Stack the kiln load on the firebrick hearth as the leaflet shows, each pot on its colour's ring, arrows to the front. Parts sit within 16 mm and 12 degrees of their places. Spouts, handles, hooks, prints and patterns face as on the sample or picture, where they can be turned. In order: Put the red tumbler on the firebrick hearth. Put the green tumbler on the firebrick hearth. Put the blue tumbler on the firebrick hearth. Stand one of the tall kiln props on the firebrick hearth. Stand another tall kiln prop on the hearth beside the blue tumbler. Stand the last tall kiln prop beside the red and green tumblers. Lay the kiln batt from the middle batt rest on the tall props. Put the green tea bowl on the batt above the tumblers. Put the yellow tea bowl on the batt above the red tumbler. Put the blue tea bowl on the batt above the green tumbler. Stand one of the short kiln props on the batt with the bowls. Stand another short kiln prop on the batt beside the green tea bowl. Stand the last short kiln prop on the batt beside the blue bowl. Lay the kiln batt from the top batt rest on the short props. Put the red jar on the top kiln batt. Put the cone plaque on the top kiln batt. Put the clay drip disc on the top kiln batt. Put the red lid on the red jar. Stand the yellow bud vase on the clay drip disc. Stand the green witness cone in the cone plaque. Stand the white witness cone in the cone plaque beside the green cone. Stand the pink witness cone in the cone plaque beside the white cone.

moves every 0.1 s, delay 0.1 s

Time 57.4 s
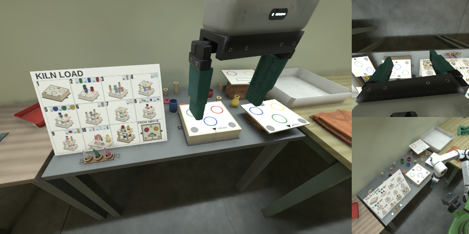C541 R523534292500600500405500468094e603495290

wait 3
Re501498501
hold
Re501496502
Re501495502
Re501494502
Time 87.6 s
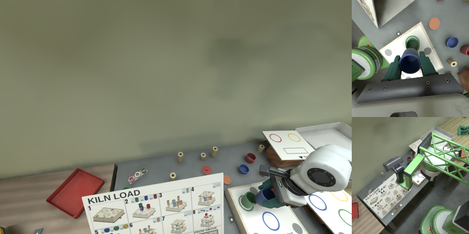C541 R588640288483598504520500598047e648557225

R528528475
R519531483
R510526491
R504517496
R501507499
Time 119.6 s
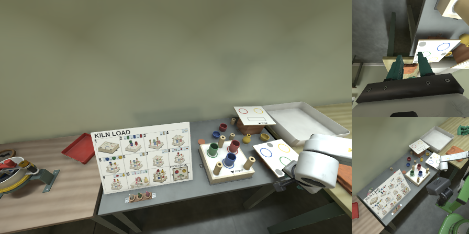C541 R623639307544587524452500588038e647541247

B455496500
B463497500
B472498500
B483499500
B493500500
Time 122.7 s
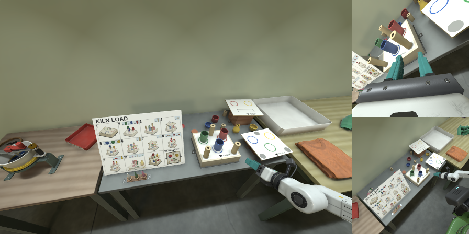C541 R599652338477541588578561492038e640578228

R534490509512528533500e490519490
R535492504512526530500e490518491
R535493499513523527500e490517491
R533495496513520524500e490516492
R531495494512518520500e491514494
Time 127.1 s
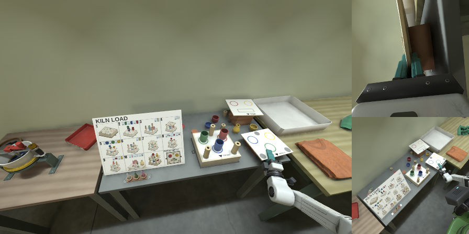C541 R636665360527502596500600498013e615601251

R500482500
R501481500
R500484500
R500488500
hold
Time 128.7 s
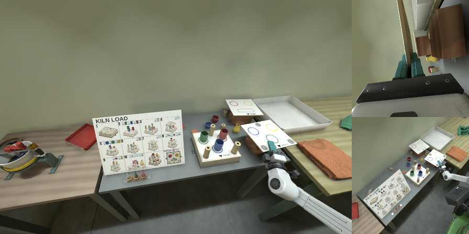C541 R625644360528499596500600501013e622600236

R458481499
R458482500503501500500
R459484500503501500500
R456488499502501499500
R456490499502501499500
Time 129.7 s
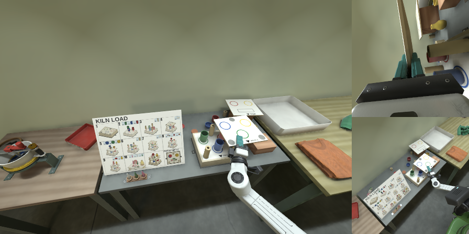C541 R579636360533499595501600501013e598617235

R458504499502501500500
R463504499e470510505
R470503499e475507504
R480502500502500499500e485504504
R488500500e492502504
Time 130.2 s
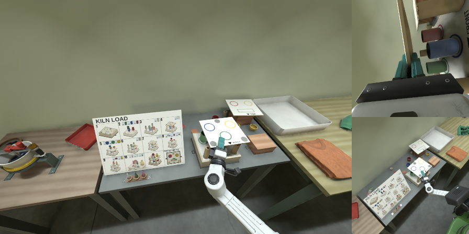C541 R560639359534499594500600501013e584622237

R494499499e497501502
Re500499501
hold
R501497500
hold
hold
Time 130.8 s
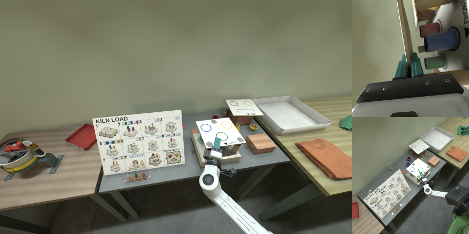C541 R557639359534499594500600501013e583622238

hold
R500497500
hold
R500497499
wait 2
R501502500
R501506499
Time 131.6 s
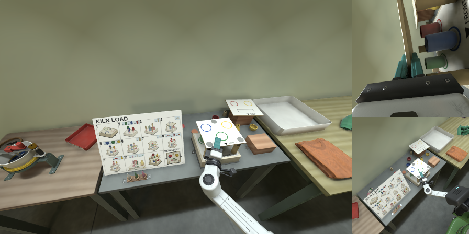C541 R557640359534498594500600502013e583622238

R500508499
R500507499
R500506500
R500504500
R500503499
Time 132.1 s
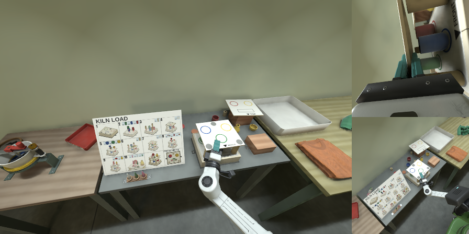C541 R557644359534498594500600502013e583622239

R500503499500501500517
hold
R500499500
hold
hold
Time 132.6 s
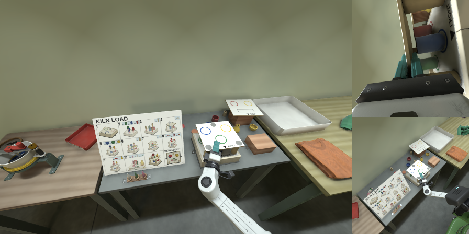C541 R557645359535499594500600501017e582622239

hold
hold
hold
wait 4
R500501500
hold
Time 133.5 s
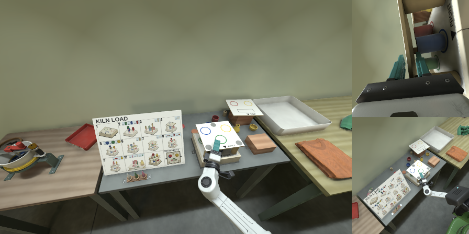C541 R557645359535498594500600502030e582622239

hold
R500500499
hold
R499500499
R497499493
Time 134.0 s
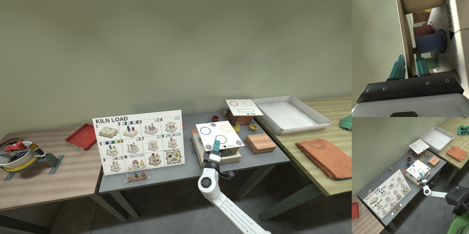C541 R557646359535498594500600502030e582622239

R494499483
R489500470
R485500461500500500540
R484498463499498499500
R485496471498496497500
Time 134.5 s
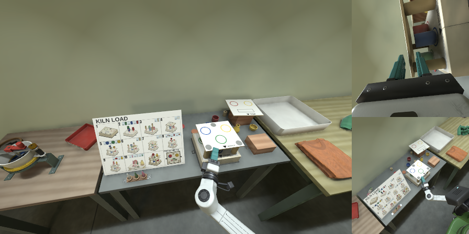C541 R551646343533499594501600501031e586622231

R485494483495493495500
R484492493492490493500
R484491498490488492500
R483491499489487491500
R483491499489486491500
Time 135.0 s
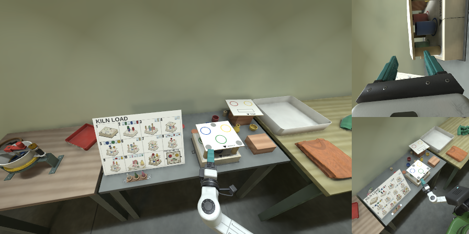C541 R543642339516510598515598487070e596619230

R483491499490486491500
R484491499490487491500e515492505
R484491498489487491500e514492507
R484491498489487492500
R485491498490487492500
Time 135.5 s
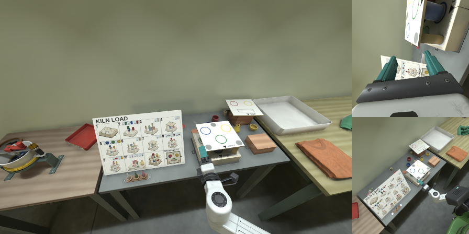C541 R534637338495529595535590474070e605614234

R485491498490486491500
R485491497489486491500
R485491497489487491500
R485491497490487491500
R485491497490487492500
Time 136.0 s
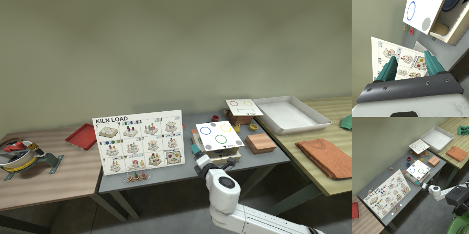C541 R526632336478549584557577470070e613604249

R485491497489487492500
R485492496489487491500
R486492496489486491500
R486491496489486491500
R486490496489487492500
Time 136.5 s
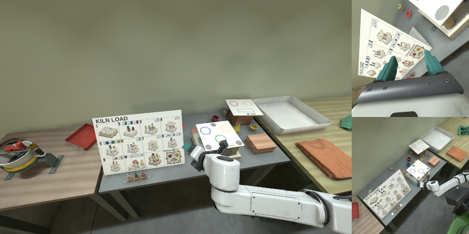C541 R518628334469569566575560473070e616588269

R486491495489487492500
R487491495489487491500
R488491495489487491500
R487491495489487491500
R487491495489487491500
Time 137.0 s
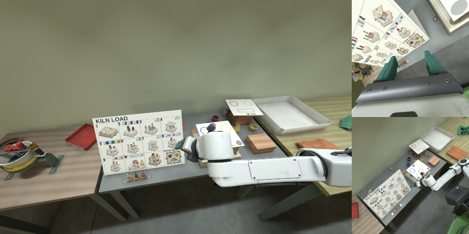C541 R510623332469585543589542483070e612567288

R487490495489486492500
R488490495489486492500
R489490496489487491500
R489490495489487491500
R489489495489487491500
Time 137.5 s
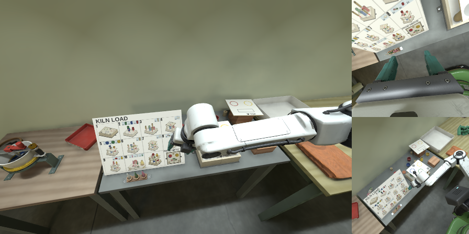C541 R504618329476595518597525501070e601547301

R489489495489487491500
R488489495489487491500
R489489495489487491500
R490489495489487491500
R490488496489487491500
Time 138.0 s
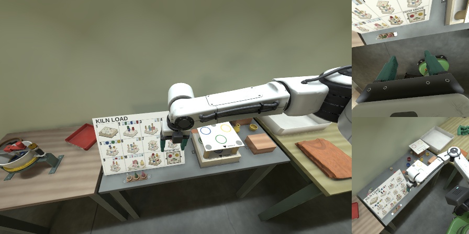C541 R498612327491599494597510521070e585536308

R489488496489487492500
R489488496489487492500
R490488496490487491500
R491489496491488492500
R493491497492490493500
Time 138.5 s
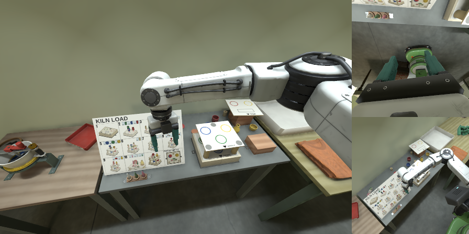C541 R492606325510596475590502543070e566533312

R495494498495493495500
R497496499497496497500
R499498500
hold
R500500499
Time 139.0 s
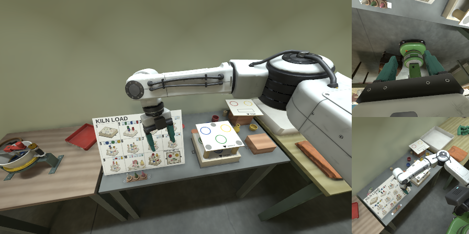C541 R491604324517594470587500549070e560533312

hold
hold
B502501500
B505503500
B508505500
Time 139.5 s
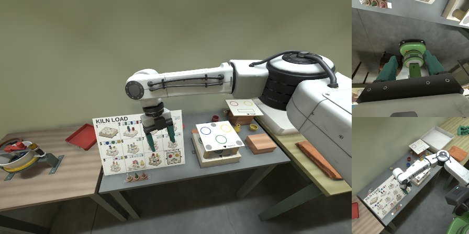C541 R491604324517594470587500549070e560533312

B511506500
B514508500
B517510500
B520512500
B523514500
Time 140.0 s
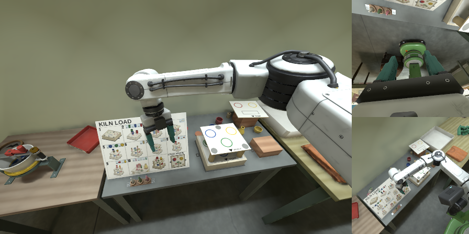C541 R491604324517594470587500549070e560533312

B526515500
B528517500
B530518500
B532519501
B534520501
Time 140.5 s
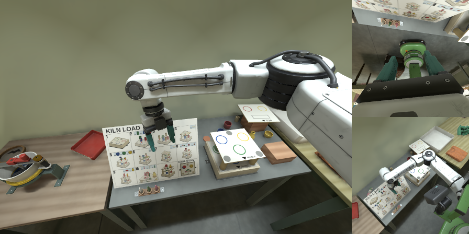C541 R491604324517594470587500549070e560533312

B535520500
B536521500
B537522500
B537522500
B537522500
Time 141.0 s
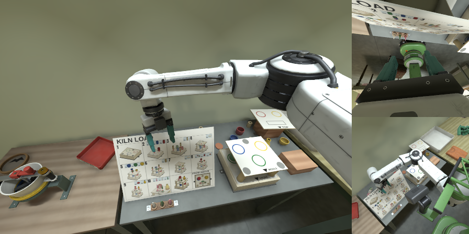C541 R491604324517594470587500549070e560533312

B537522500
B537521501
B536521501
B535521500
B534520500
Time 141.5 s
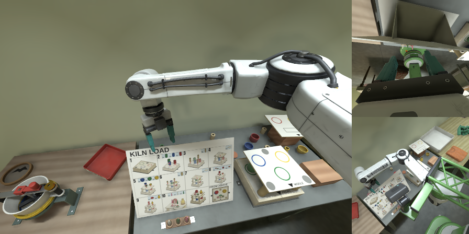C541 R491604324517594470587500549070e560533312

B533519500
B531518500
B528517500
B526515500
B523513500
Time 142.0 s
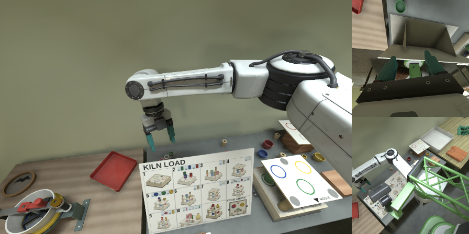C541 R491604324517594470587500549070e560533312

B521512501
B518511501
B515509500
B512507500
B508505500
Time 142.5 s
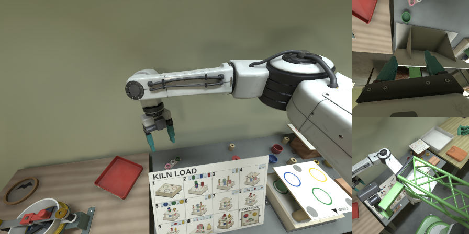C541 R491604324517594470587500549070e560533312

B505503500
hold
hold
hold
R500500499500502500500
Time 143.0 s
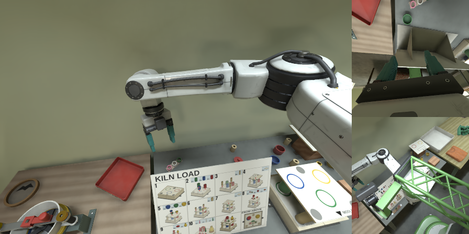C541 R491604324517594470587500549070e560533312

R500502499500506500500
R501503498500511500500
R502504497500514500500
R502506497500516500500
R501508498500516500500e511503500
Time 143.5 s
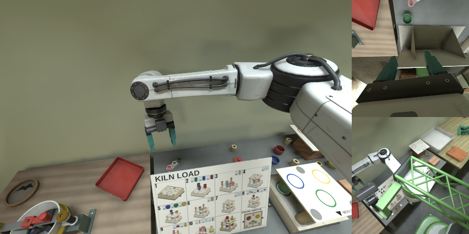C541 R491606323511594468595500530070e564535312

R501516498500513500500e508506500
R501524499500509500500e505513499
R500536499e499522499
R500545500e496525498
R500552499e492529498
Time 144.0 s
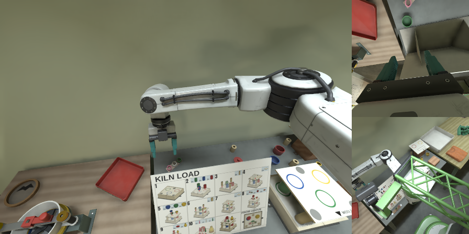C541 R491622323506594466599500517070e565544311

R500550500e493529496
R500551500e491530495
R500551500e490529494
R500551500e488528493
R500549500e486529492
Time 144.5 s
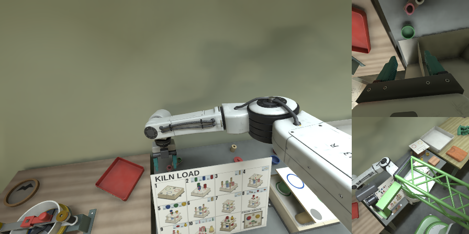C541 R491650323506594466599500517070e559559309

R500543500e488526491
R500536499e490521492
R501524500e493515494
R500514500e496508496
R500506501
